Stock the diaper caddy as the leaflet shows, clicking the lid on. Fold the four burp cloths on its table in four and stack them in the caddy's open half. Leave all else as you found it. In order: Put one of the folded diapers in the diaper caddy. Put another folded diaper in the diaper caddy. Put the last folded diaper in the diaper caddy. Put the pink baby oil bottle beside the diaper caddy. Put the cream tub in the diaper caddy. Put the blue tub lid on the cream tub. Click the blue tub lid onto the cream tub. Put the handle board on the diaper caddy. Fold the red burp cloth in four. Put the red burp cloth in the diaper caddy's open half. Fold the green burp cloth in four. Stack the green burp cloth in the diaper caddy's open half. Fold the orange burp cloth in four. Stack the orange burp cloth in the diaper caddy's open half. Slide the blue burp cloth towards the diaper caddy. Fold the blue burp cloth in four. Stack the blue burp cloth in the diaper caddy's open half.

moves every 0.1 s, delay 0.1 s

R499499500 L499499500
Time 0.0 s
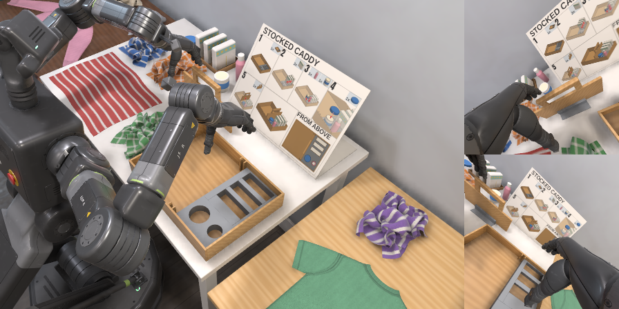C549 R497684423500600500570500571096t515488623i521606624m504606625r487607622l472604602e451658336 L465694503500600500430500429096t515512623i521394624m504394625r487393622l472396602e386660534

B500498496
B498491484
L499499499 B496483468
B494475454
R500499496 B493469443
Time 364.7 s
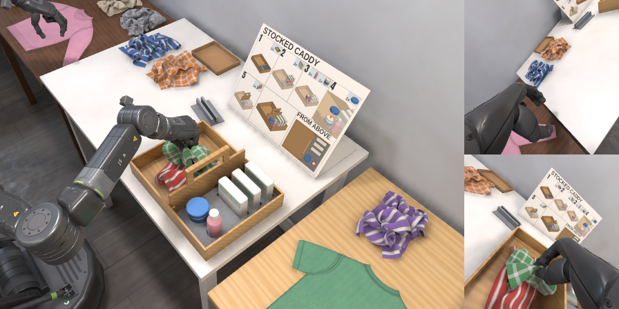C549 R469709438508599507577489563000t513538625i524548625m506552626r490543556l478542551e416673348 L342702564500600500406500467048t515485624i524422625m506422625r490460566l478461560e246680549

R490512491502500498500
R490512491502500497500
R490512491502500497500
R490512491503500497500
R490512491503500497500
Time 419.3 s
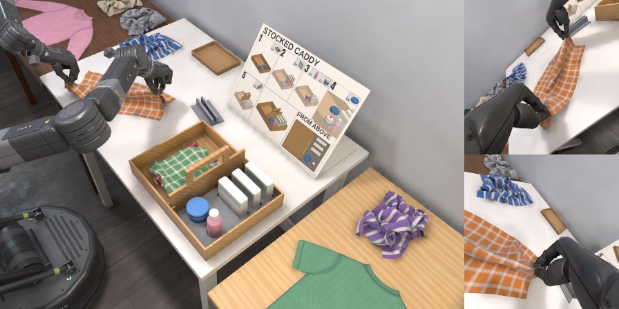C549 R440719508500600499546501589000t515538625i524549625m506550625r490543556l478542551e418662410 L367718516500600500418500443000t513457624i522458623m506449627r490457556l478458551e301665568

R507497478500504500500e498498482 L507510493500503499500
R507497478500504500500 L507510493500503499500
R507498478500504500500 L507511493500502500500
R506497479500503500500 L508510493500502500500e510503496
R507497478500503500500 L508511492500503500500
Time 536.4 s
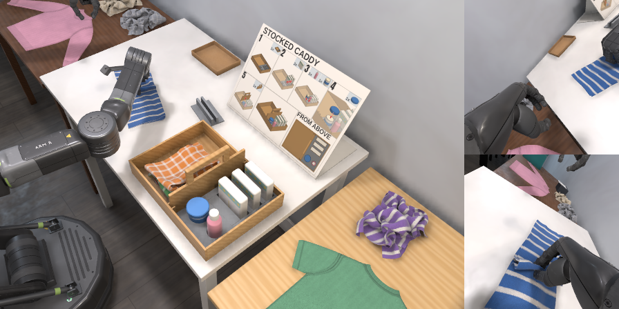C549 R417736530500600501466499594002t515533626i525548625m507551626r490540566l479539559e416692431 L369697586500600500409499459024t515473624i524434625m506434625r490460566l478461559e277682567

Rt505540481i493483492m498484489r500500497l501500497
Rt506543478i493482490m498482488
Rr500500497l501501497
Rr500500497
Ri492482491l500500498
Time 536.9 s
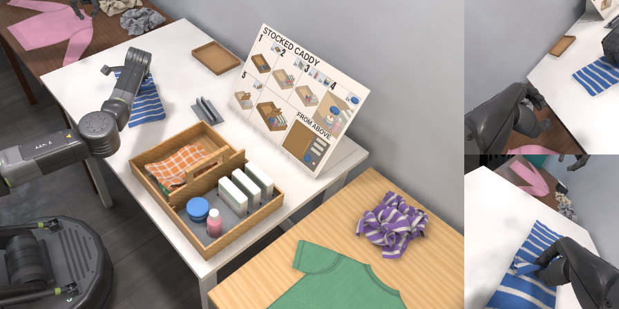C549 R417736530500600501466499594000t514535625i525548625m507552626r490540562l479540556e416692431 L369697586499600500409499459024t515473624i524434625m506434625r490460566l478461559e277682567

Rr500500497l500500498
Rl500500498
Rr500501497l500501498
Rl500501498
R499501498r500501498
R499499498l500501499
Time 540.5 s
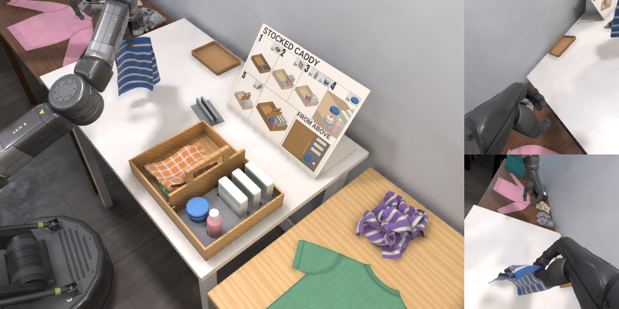C549 R422680520500600500479500598000t514535625i525547625m507552626r490543556l478542551e411659427 L369697586500600500409499459024t515473624i524434625m506434625r490460566l478461559e277682567

hold
hold
hold
hold
hold
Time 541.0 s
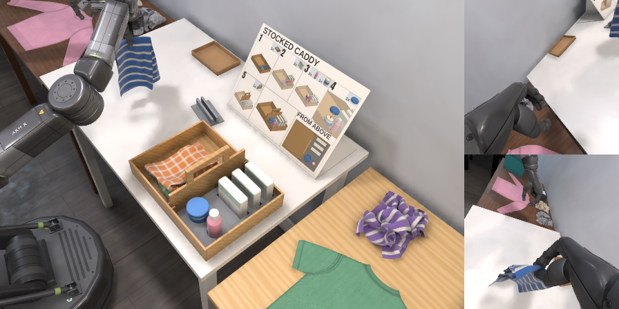C549 R422679520500600500480500598000t514535625i525547625m507552626r490543556l478542551e411659427 L369697586499600499409499459024t515473624i524434625m506434625r490460566l478461559e277682567

hold
hold
hold
hold
hold
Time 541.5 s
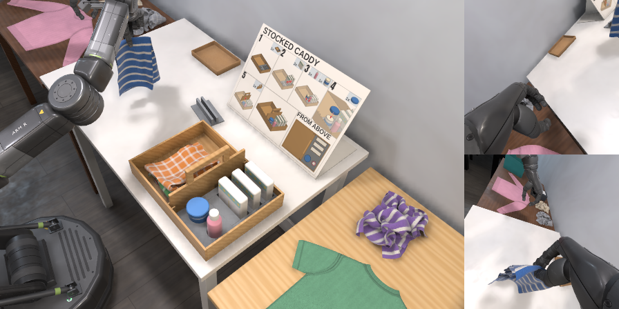C549 R422679520500600500480500598000t514535625i525547625m507552626r490543556l478542551e411659427 L369697586499600500409499459024t515473624i524434625m506434625r490460566l478461559e277682567

hold
R501498496500501500500
R503496493500502500500
R507494488501504500500
R510493484501506500500
R513492480500508500500
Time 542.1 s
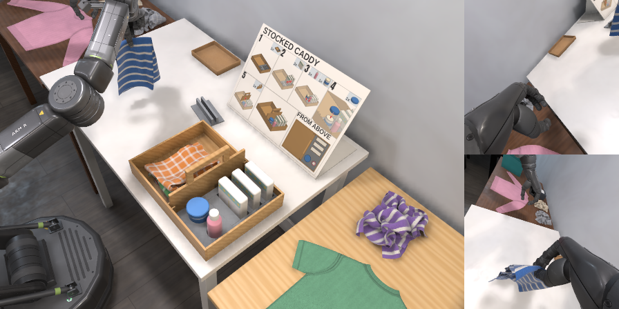C549 R424678518500600500483500599000t514535625i525547625m507552626r490543556l478542551e412659424 L369697587500600499409499459024t515473624i524434625m506434625r490460566l478461559e277682567

R515490477500509500500
R516490476500509500500
R517490476500509500500
R516490477500509501500
R517489477500510500500e502493482
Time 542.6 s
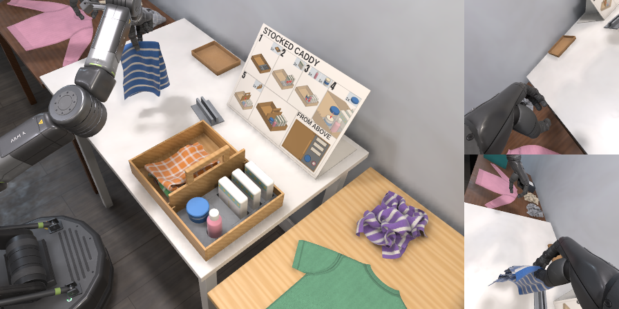C549 R432674508500600500498500600000t514535625i525547625m507552626r490543556l478542551e416657414 L369697586500600500409499459024t515473624i524434625m506434625r490460566l478461559e277682567

R516489476500510500500e501491481
R516490476500509500500
R517492477500509500500
R519493478500510500500
R520495478500511500500
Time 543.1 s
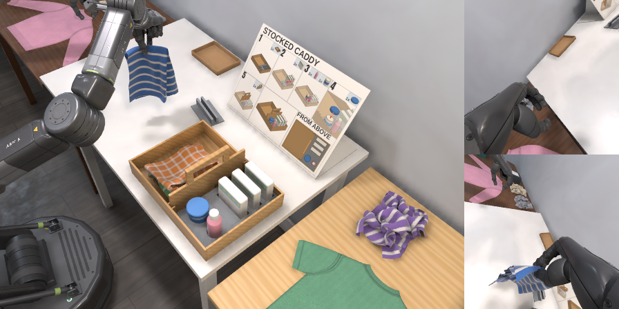C549 R440670496500600500515500599000t514535625i525547625m507552626r490543556l478542551e417654405 L369697586500600499409499459024t515473624i524434625m506434625r490460566l478461559e277682567

R520496478500511500500
R521497479500511500500
R521498479500511500500
R522498479500511500500e500497490
R522498480500511500500e499497490
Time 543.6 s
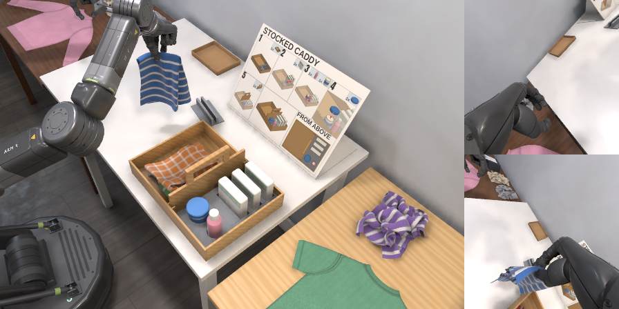C549 R451668486500600501534500594000t514535625i525547625m507552626r490543556l478542551e418654397 L369697586500600500409499459024t515473624i524434625m506434625r490460566l478461559e277682567

R521498480500511500500e500498492
R521498480500512500500e500499492
R522498479500512499500e500498493
R522498479500511499500
R522498479500511500500
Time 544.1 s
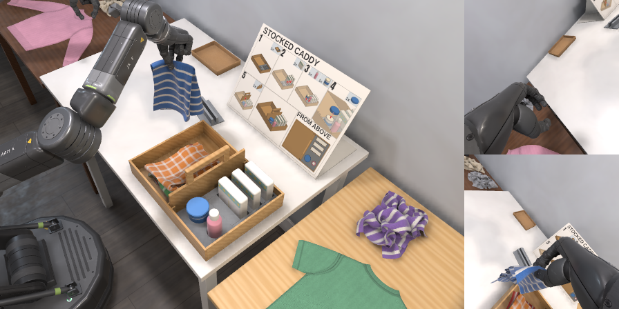C549 R463668477500600501552500585000t514535625i525547625m507552626r490543556l478542551e418652392 L369697586500600500409499459024t515473624i524434625m506434625r490460566l478461559e277682567

R522499479500511500500
R522499479500511500500
R521500480500510500500
R521502480500509500500
R521505479499507500500
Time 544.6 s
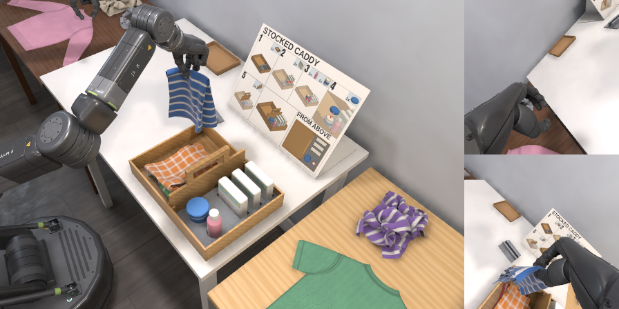C549 R474668467500600501567500574000t513535625i525547625m507552626r490543556l478542551e419653390 L369697586499600500409499459024t515473624i524434625m506434625r490460566l478461559e277682567

R520507479500505500500
R519507480500504499500e502503495
R517507483500503499500e501503496
R514505485500502500500e501503499
R510504488
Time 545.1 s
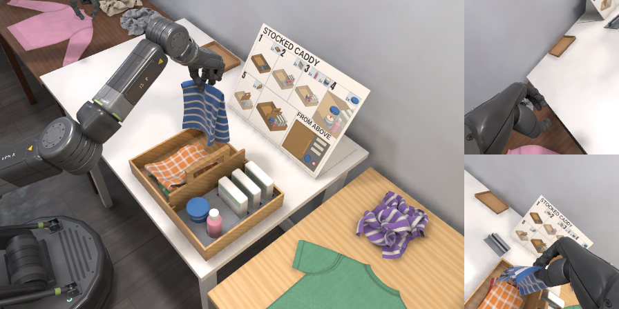C549 R484671458500600500574500568000t513535625i525547625m507552626r490543556l478542551e419655387 L369697586499600500409499459024t515473624i524434625m506434625r490460566l478461559e277682567

R506502492500501500500
R503501495
hold
hold
hold
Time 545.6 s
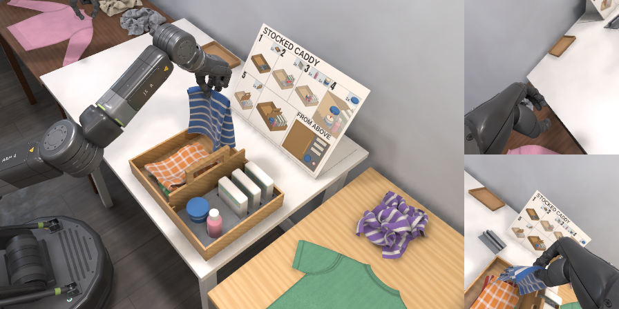C549 R488673454500600500575500566000t513535625i525547625m507552626r490543556l478542551e420656387 L369697586499600500409499459024t515473624i524434625m506434625r490460566l478461559e277682567

hold
hold
R498499500
hold
R499499499
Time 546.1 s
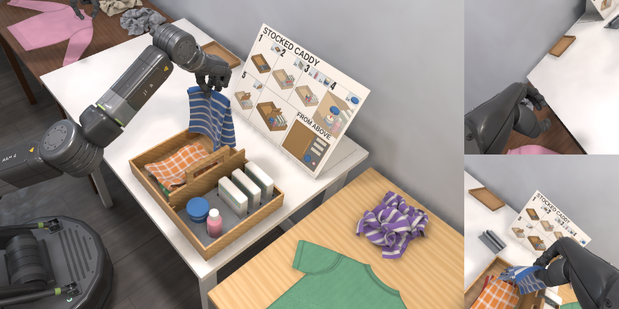C549 R488673454500600500575500566000t513535625i525547625m507552626r490543556l478542551e420656387 L369697586499600500409499459024t515473624i524434625m506434625r490460566l478461559e277682567

hold
hold
hold
hold
hold
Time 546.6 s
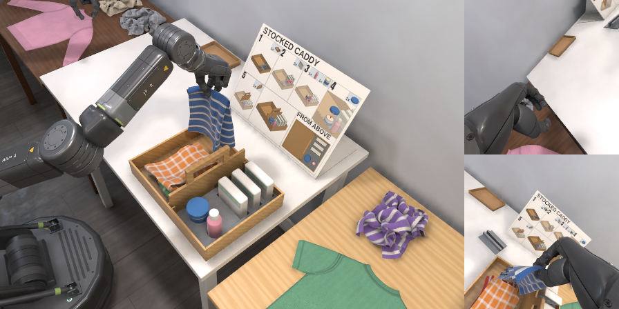C549 R488673455500600500575500566000t513535625i525547625m507552626r490543556l478542551e420656387 L369697586499600500409499459024t515473624i524434625m506434625r490460566l478461559e277682567

hold
hold
hold
hold
hold
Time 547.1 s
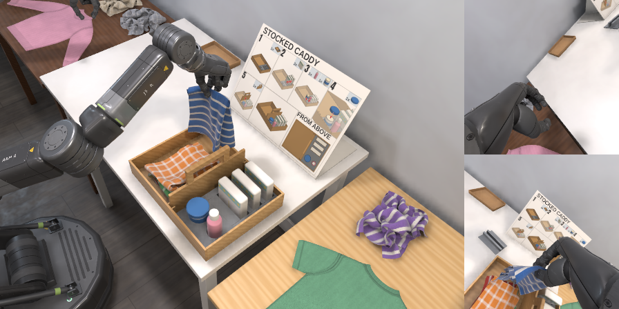C549 R488673455500600500575500566000t513535625i525547625m507552626r490543556l478542551e420656387 L369697586499600500409499459024t515473624i524434625m506434625r490460566l478461559e277682567

hold
hold
hold
R499501498
R499503498
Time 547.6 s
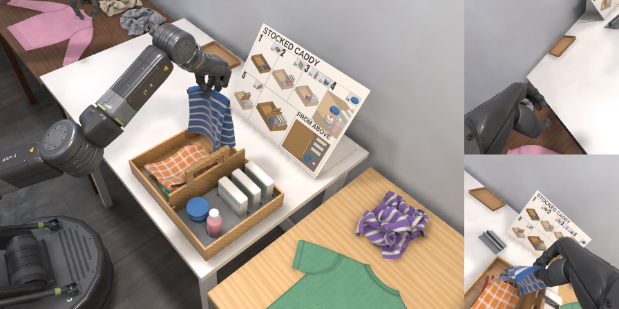C549 R488673455500600500575500566000t513535625i525547625m507552626r490543556l478542551e420656387 L369697586499600500409499459024t515473624i524434625m506434625r490460566l478461559e277682567

R498506498
R498508498500501500500
R498510498
R498512498500501500500
R499513499500501500500
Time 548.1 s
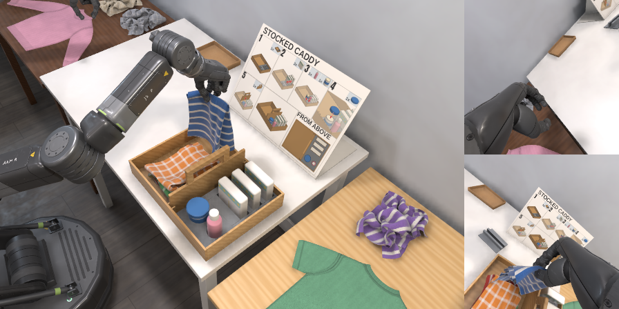C549 R487677454500600500575500566000t513535625i525547625m507552626r490543556l478542551e421658384 L369697586499600500409499459024t515473624i524434625m506434625r490460566l478461559e277682567

R500513499500502500500
R501513500
R501512501501501500500
R502510501
R502508501500501500500
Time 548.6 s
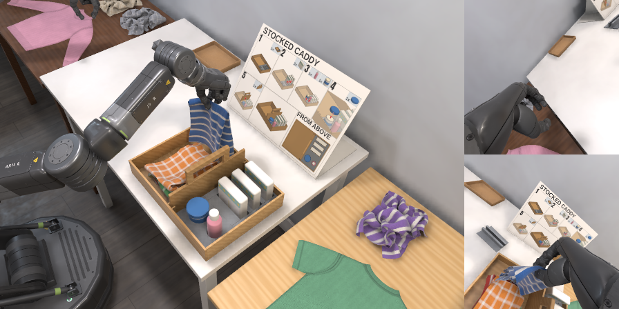C549 R488684455500600500577500564000t513535625i525547625m507552626r490543556l478542551e422661382 L369697586499600500409499459024t515473624i524434625m506434625r490460566l478461559e277682567

R502506501
R501504501
hold
R500499499
hold
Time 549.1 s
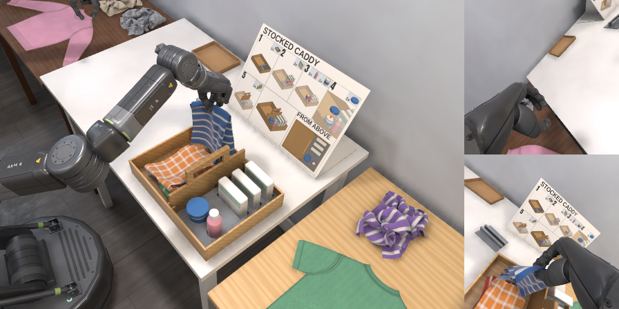C549 R489687456500600500577500564000t513535625i525547625m507552626r490543556l478542551e422662382 L369697586499600500409499459024t515473624i524434625m506434625r490460566l478461559e277682567

hold
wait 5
R498500497
R497502496
R495504494e498498491
R492505493e497498487
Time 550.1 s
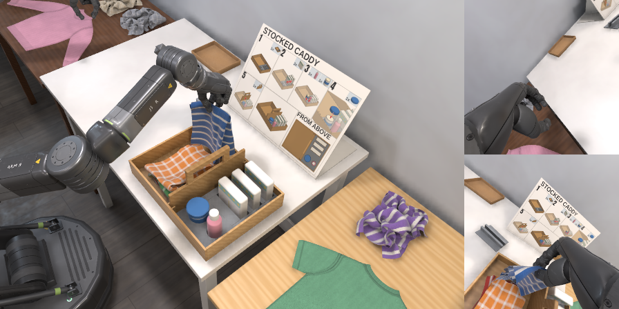C549 R488688455500600500577500564000t513535625i525547625m507552626r490543556l478542551e422663382 L369697586499600500409499459024t515473624i524434625m506434625r490460566l478461559e277682567

R490505491e497502483
R488505489
R487506488
R487506488
R488506488501500499500
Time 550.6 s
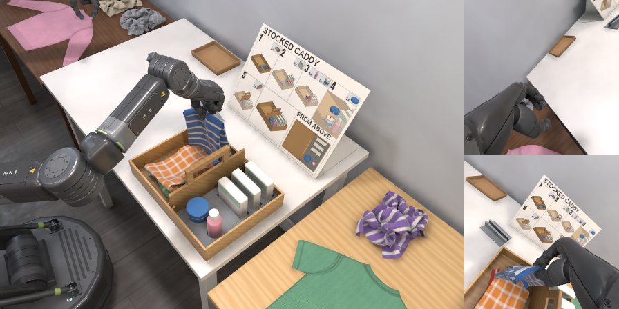C549 R483691451500600500577500564000t513535625i525547625m507552626r490543556l478542551e421663373 L369697586500600500409499459024t515473624i524434625m506434625r490460566l478461559e277682567

R488507489
R488509489501499499500
R489510490502499498500
R490511490502500498500
R489511489502500498500
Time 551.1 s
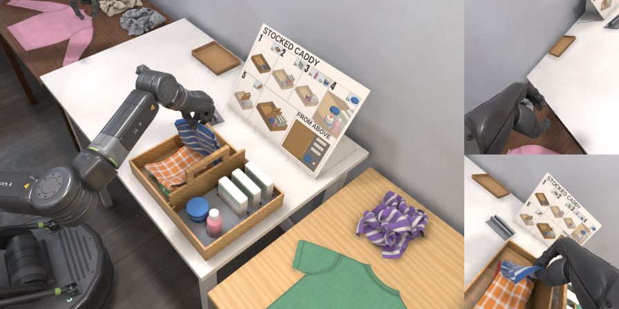C549 R478695447502600501577498564000t513535625i525547625m507552626r490543556l478542551e420666363 L369697586499600500409499459024t515473624i524434625m506434625r490460566l478461559e277682567

R489511490502500498500
R489511490502500498500
R489511490502500498500
R489511490
R490511490502500498500
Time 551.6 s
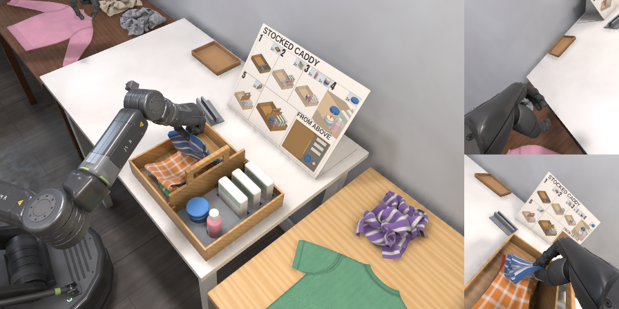C549 R473702442506600505577492564000t513535625i525547625m507552626r490543556l478542551e417671353 L369697586499600500409499459024t515473624i524434625m506434625r490460566l478461559e277682567

R490511490502500498500e492505484
R489511490502500497500
R489510490502500497500
R489511490502500497500
R489511490503500497500
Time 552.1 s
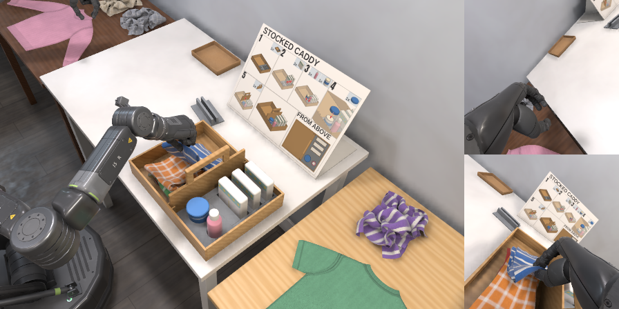C549 R468708437511599509576486564000t513535625i525547625m507552626r490543556l478542551e413674345 L369697586499600500409499459024t515473624i524434625m506434625r490460566l478461559e277682567

R489511490503500497500
R488511489503500497500
R489511490503500497500
R489511490503500497500
R488510490503500497500
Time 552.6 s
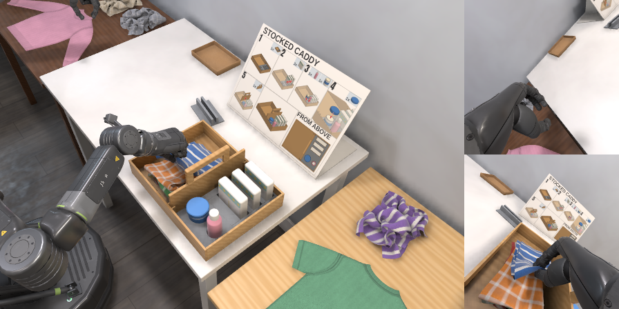C549 R463714432516598513575479563000t513535625i525547625m507552626r490543556l478542551e408680337 L369697586499600500409499459024t515473624i524434625m506434625r490460566l478461559e277682567

R488510489503500496500
R488509489504500495500
R488508489504500495500
R488507490504500496500
R490505491503500496500
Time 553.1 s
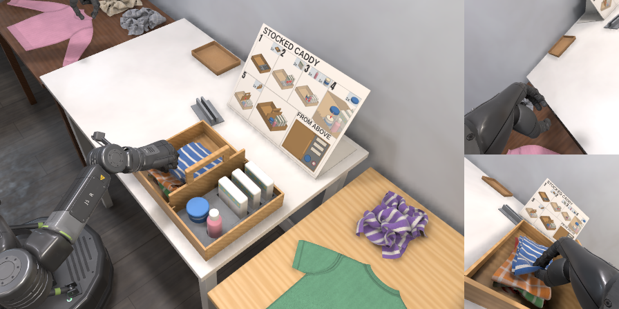C549 R458718428523596519573471561000t513535625i525547625m507552626r490543556l478542551e401685329 L369697586499600500409499459024t515473624i524434625m506434625r490460566l478461559e277682567

R493504493503500497500
R495502496502500498500
R497501498
hold
R499499499
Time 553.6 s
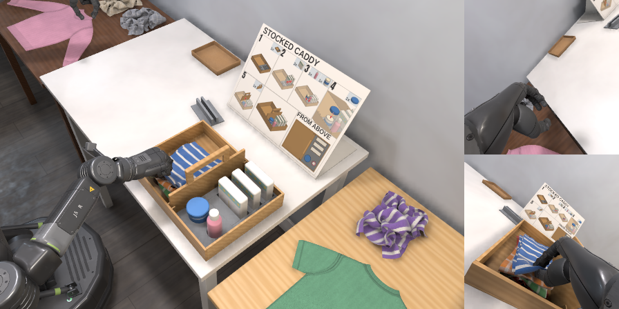C549 R454721425528593523572464560000t513535625i525547625m507552626r490543556l478542551e396688324 L369697586499600500409499459024t515473624i524434625m506434625r490460566l478461559e277682567

hold
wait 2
Rt506537482i494486493m498484490r500499501l500500501
Rt504520492i498499499m499496495r500498503
Rt502500498i501514501m500509498r500499505l501498505
Rt502491500i501516501m500514500r500498506l501497507
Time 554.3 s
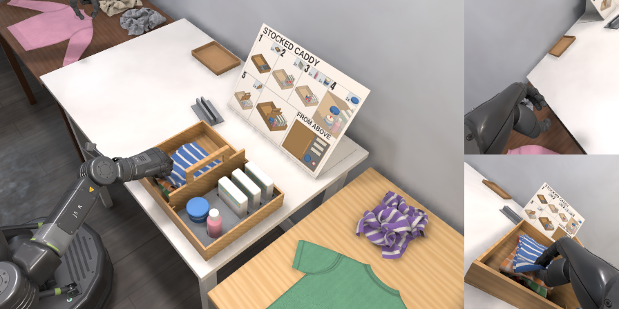C549 R454721425528593523572464560000t513537624i524550626m506553625r490542558l478542552e396688324 L369697586499600500409499459024t515473624i524434625m506434625r490460566l478461559e277682567

Rt502488500i500517500m500514501r500499504
Rt501490501i499510499m500508501r500500502l500499504
Rt500497500i499503499m500502500r500500502
Rr500500502
Rr500500502
Rr500500502
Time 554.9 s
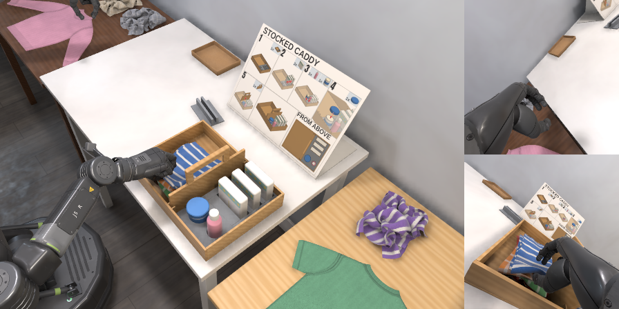C549 R454721425528593523572464560025t515527624i524567625m506567625r490541565l478539559e396688324 L369697586499600500409499459024t515473624i524434625m506434625r490460566l478461559e277682567

hold
Rr500499501
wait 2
R499498499
R498495498
R497492498
R496489497
R495486497
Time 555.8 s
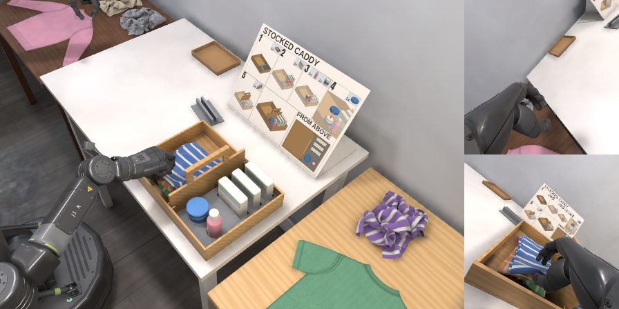C549 R453719424528593523572464559024t515527624i524567625m506567625r490540566l478539559e396688324 L369697586499600500409499459024t515473624i524434625m506434625r490460566l478461559e277682567

R494483497499500501500
R495479499498500502500
R497476501497500503500
R498475504496500505500
R498474508494499506500e515483515
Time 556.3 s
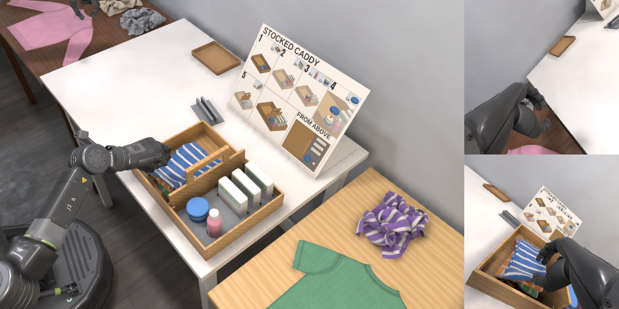C549 R451710424525595520573468560024t515527624i524567625m506567625r490540566l478539559e396686324 L369697586499600500409499459024t515473624i524434625m506434625r490460566l478461559e277682567

R498474514494498507500e519479520
R499475518494498507500e521477524
R499477522494498507500e522476529
R499477526494497507500e521476530
R498478527494497506500e520476534
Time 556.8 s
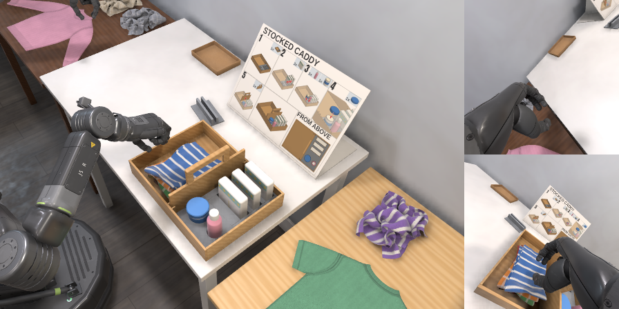C549 R451698432512599510574484565024t515527624i524566625m506567625r490540566l478539559e406676335 L369697586499600500409499459024t515473624i524434625m506434625r490460566l478461559e277682567

R498479526494497506500e517476534
R498481523495498506500
R498484519496498505500
R499488514497498503500
R500492509498499502500
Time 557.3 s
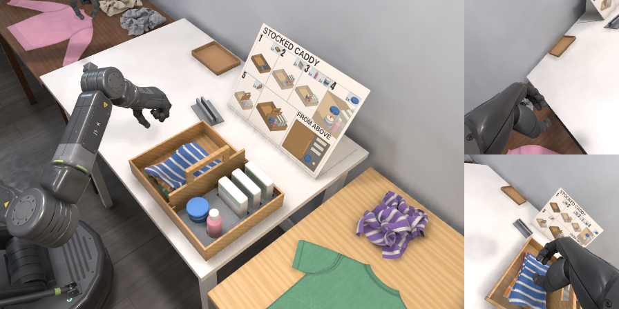C549 R449689444502600501572498570024t515527624i524567625m506567625r490540566l478539559e414665351 L369697586499600500409499459024t515473624i524434625m506434625r490460566l478461559e277682567

R500495504
hold
R499499498
hold
hold
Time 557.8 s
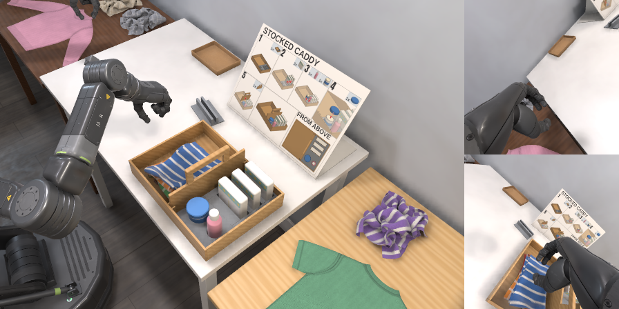C549 R449687446500600500571500570024t515527624i524566625m506567625r490540566l478539559e415663355 L369697586499600500409499459024t515473624i524434625m506434625r490460566l478461559e277682567

hold
R499498499t500496500i500504500m500504500 L499498498t500504500i500496500m500496500
R498497499t500491500i500509500m500509500 L499496496t500509500i500491500m500490500
R496495499t500486500i500514500m500514500 L498493494500499500500t500514500i500486500m500485500
R494494498500501500500t500483500i500517500m500517500 L497491493t500517500i500483500m500483500
R493492498t500482500i500518500m500517500 L497490492t500518500i500482500m500483500
R493491498500501500500t500481500i500516500m500518500 L497489490t500519500i500484500m500483500
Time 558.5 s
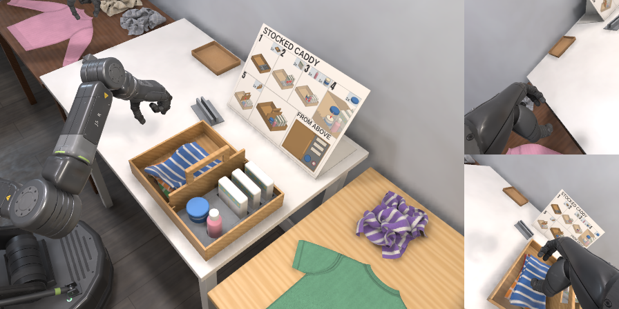C549 R448686446500600500572500570052t515514624i524580625m506581625r490540566l478539559e415662355 L369695585499600499409499458052t515486624i524420625m506419625r490460566l478461559e277681567

R493491499500501500500t500482499i500515500m500518500 L497488489500499500500t500518499i500483500m500482500
R492491498500502500500t500485499i500511500m500515500 L496488489t500515499m500485500
R492491498 L496488490501499500500
R492491498500501500500i500505499m500503500 L496488490i500497499
R492491498500501500500 L497487490500499500500t500501500
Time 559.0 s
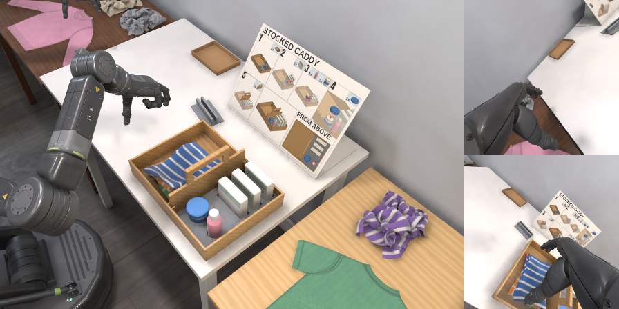C549 R445682445500600500573500568096t515488623i524603625m506606625r490540566l478539559e414660355 L367690580499600500410499457096t515511623i524396625m506394626r490460566l478461559e277680567

R492491498500501500500 L497488489
R492491498500502500500 L497488489
R492491498 L496488490500499500500
R492490498500501500500 L496488490
R492490499500501500500 L496488490
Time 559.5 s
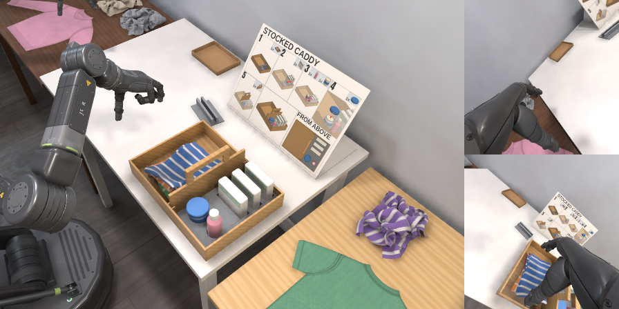C549 R441678445500600500575500566096t515488623i524606624m506606625r490540566l478539559e413658355 L366684575500600500411500455096t515512623i524396625m506393625r490460566l478461559e278678567

R492491499 L497488489
R492492498500501500500 L497488490500499500500
R493492498500501500500e496493500 L497489491
R494493498500501500500 L497490492
R496494499500501500500 L498493493
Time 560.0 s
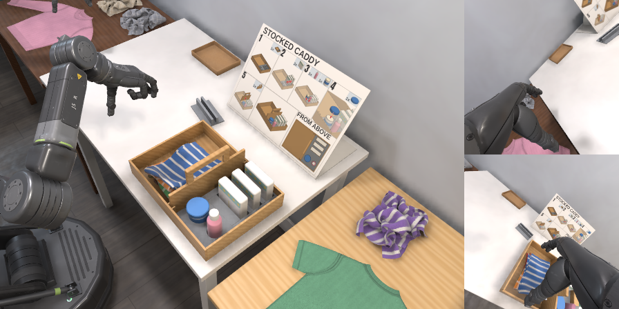C549 R437674444500600500576500565096t515488623i524606624m506606625r490540566l478539559e412656355 L364679571500600500411500454096t515512623i524396625m506393625r490460566l478461559e280676567

R497496499 L498495495
hold
L499498499
hold
hold
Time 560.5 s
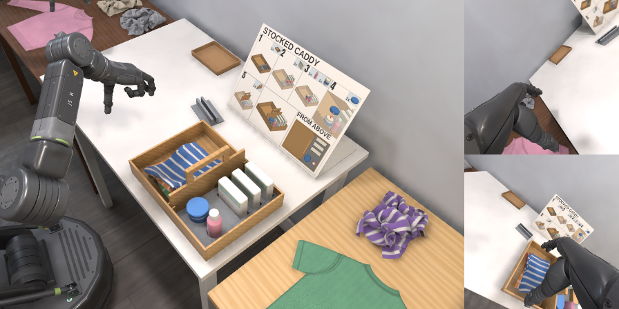C549 R436672444500600500577500564096t515488623i524606624m506606625r490540566l478539559e411655356 L364677569500600500411500454096t515512623i524396625m506393625r490460566l478461559e280676567

hold
hold
hold
hold
hold
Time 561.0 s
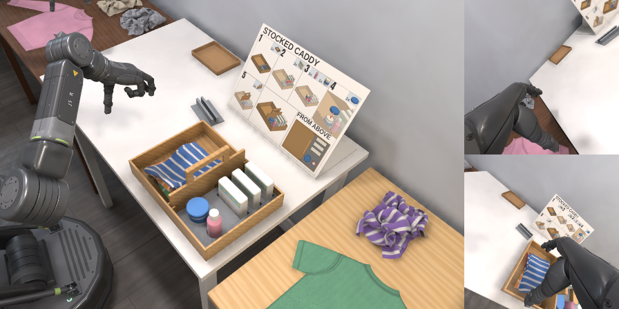C549 R436672444500600500577500564096t515488623i524606624m506606625r490540566l478539559e411655356 L364677569500600500411500454096t515512623i524396625m506393625r490460566l478461559e280676567

hold
hold
hold
hold
hold
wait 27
done
